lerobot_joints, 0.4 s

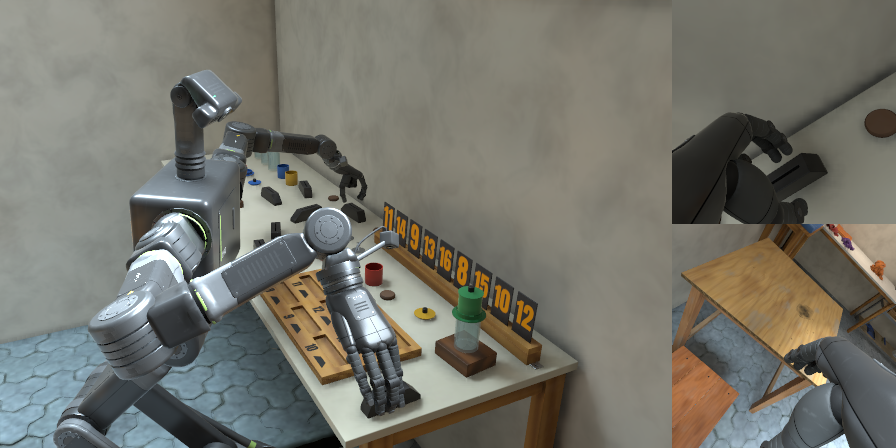R joints 124 81 -97 107 -116 102 -107, 424 -503 292, 1 0 -100, 57 -82 0, 96, tips 15 -12 123, 21 106 124, 4 106 125, -13 107 122, -28 104 102. L joints 77 101 -89 72 94 -41 5, 329 756 94, -1 -1 -100, -83 -55 1, 48, tips 15 -15 124, 24 -79 125, 6 -78 126, -10 -40 66, -21 -39 60. Torso joints 266. Base. Camera 429 -1226 850, -7 92 -40, 100 8 -1
{"right_j1.pos": 123.7, "right_j2.pos": 80.5, "right_j3.pos": -97.2, "right_j4.pos": 106.9, "right_j5.pos": -115.9, "right_j6.pos": 101.7, "right_j7.pos": -107.0, "right_grip.pos": 100, "right_thumb_x.pos": 15.0, "right_thumb_y.pos": -12.0, "right_thumb_z.pos": 123.1, "right_index_x.pos": 21.1, "right_index_y.pos": 105.6, "right_index_z.pos": 124.2, "right_middle_x.pos": 4.0, "right_middle_y.pos": 106.3, "right_middle_z.pos": 125.3, "right_ring_x.pos": -12.5, "right_ring_y.pos": 106.7, "right_ring_z.pos": 121.6, "right_little_x.pos": -28.2, "right_little_y.pos": 104.4, "right_little_z.pos": 102.2, "left_j1.pos": 77.5, "left_j2.pos": 100.6, "left_j3.pos": -88.8, "left_j4.pos": 71.7, "left_j5.pos": 94.4, "left_j6.pos": -40.6, "left_j7.pos": 5.5, "left_grip.pos": 50, "left_thumb_x.pos": 15.4, "left_thumb_y.pos": -15.2, "left_thumb_z.pos": 124.1, "left_index_x.pos": 24.0, "left_index_y.pos": -78.5, "left_index_z.pos": 125.4, "left_middle_x.pos": 6.4, "left_middle_y.pos": -78.4, "left_middle_z.pos": 125.5, "left_ring_x.pos": -9.6, "left_ring_y.pos": -40.1, "left_ring_z.pos": 65.8, "left_little_x.pos": -21.4, "left_little_y.pos": -38.6, "left_little_z.pos": 59.7, "t1.pos": 266.0, "forward.pos": 0.0, "left.pos": 0.0, "turn_left.pos": 0.0}

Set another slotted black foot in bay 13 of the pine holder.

{"right_j1.pos": 123.7, "right_j2.pos": 80.6, "right_j3.pos": -97.2, "right_j4.pos": 106.9, "right_j5.pos": -115.9, "right_j6.pos": 101.7, "right_j7.pos": -107.0, "right_grip.pos": 100, "right_thumb_x.pos": 14.9, "right_thumb_y.pos": -12.0, "right_thumb_z.pos": 123.1, "right_index_x.pos": 21.1, "right_index_y.pos": 105.6, "right_index_z.pos": 124.3, "right_middle_x.pos": 3.9, "right_middle_y.pos": 106.3, "right_middle_z.pos": 125.3, "right_ring_x.pos": -12.6, "right_ring_y.pos": 106.7, "right_ring_z.pos": 121.6, "right_little_x.pos": -28.2, "right_little_y.pos": 104.3, "right_little_z.pos": 102.2, "left_j1.pos": 77.0, "left_j2.pos": 93.6, "left_j3.pos": -94.1, "left_j4.pos": 53.1, "left_j5.pos": 111.9, "left_j6.pos": -38.2, "left_j7.pos": -13.4, "left_grip.pos": 50, "left_thumb_x.pos": 15.5, "left_thumb_y.pos": -14.7, "left_thumb_z.pos": 124.1, "left_index_x.pos": 23.9, "left_index_y.pos": -78.6, "left_index_z.pos": 125.4, "left_middle_x.pos": 6.4, "left_middle_y.pos": -78.5, "left_middle_z.pos": 125.5, "left_ring_x.pos": -9.6, "left_ring_y.pos": -40.1, "left_ring_z.pos": 65.8, "left_little_x.pos": -21.1, "left_little_y.pos": -38.6, "left_little_z.pos": 58.9, "t1.pos": 266.0, "forward.pos": -0.1, "left.pos": 0.2, "turn_left.pos": 0.0}
